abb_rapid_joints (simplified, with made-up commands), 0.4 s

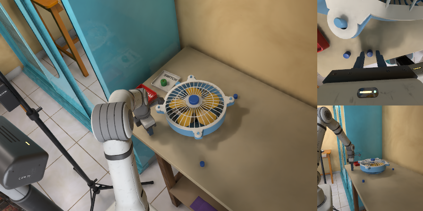R joints -44 21 116 0 42 58, 392 317 22, 1 1 -100, -26 -97 -1, 33. Torso joints 381. Camera 20 -334 1095, 36 51 -78, 68 -72 -16
MoveAbsJ [-43.7,20.8,116.4,0.1,42.2,58.4], v10, fine, tool0;
g_MoveTo 33.3;
Set_torso [380.9];

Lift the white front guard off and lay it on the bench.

MoveAbsJ [-43.7,20.8,116.3,0.0,42.4,58.5], v150, fine, tool0;
Set_torso [424.9];
